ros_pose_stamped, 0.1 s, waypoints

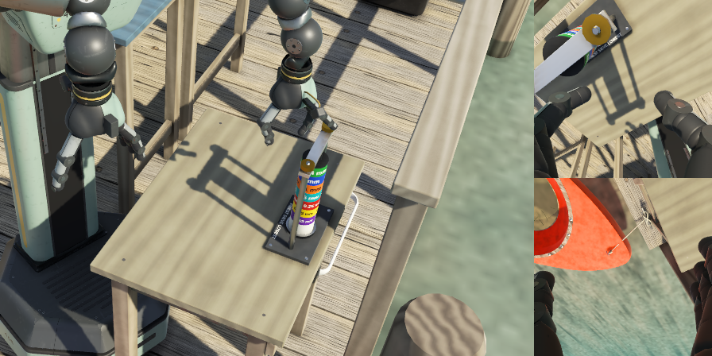R 496 -245 433, 0 0 -100, 0 100 0, 126, tips 0 -75 145, 23 74 147, 0 74 147, -23 74 147. L 558 165 329, 1 0 -100, -26 -97 -1, 58, tips 0 39 145, 23 -99 132, 0 -37 146, -23 -99 132. Base. Camera 1297 -751 1334, -46 55 -70, 69 72 11
right_pose: {position: {x: 0.4964, y: -0.2448, z: 0.4328}, orientation: {x: 0.000, y: -1.000, z: 0.000, w: 0.001}}
right_gripper: {position: 0.1261}
right_thumb: {thumb_x: 0.0000, thumb_y: -0.0753, thumb_z: 0.1451}
right_index: {index_x: 0.0230, index_y: 0.0736, index_z: 0.1467}
right_middle: {middle_x: 0.0000, middle_y: 0.0736, middle_z: 0.1467}
right_ring: {ring_x: -0.0230, ring_y: 0.0736, ring_z: 0.1467}
left_pose: {position: {x: 0.5583, y: 0.1654, z: 0.3291}, orientation: {x: -0.991, y: 0.132, z: -0.007, w: 0.002}}
left_gripper: {position: 0.0580}
left_thumb: {thumb_x: 0.0000, thumb_y: 0.0385, thumb_z: 0.1446}
left_index: {index_x: 0.0230, index_y: -0.0994, index_z: 0.1321}
left_middle: {middle_x: 0.0000, middle_y: -0.0372, middle_z: 0.1461}
left_ring: {ring_x: -0.0230, ring_y: -0.0994, ring_z: 0.1321}
base: {forward: 0.0000, left: 0.0000, turn_left: 0.000}

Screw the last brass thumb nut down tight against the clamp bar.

right_pose: {position: {x: 0.4968, y: -0.2454, z: 0.4323}, orientation: {x: 0.000, y: -1.000, z: 0.000, w: 0.000}}
left_pose: {position: {x: 0.5119, y: 0.1518, z: 0.3378}, orientation: {x: -0.998, y: 0.062, z: -0.003, w: 0.001}}
left_gripper: {position: 0.0598}
left_thumb: {thumb_x: 0.0000, thumb_y: 0.0395, thumb_z: 0.1446}
left_index: {index_x: 0.0230, index_y: -0.1021, index_z: 0.1291}
left_middle: {middle_x: 0.0000, middle_y: -0.0375, middle_z: 0.1461}
left_ring: {ring_x: -0.0230, ring_y: -0.1022, ring_z: 0.1294}
base: {forward: -0.0001, left: -0.0001, turn_left: 0.000}
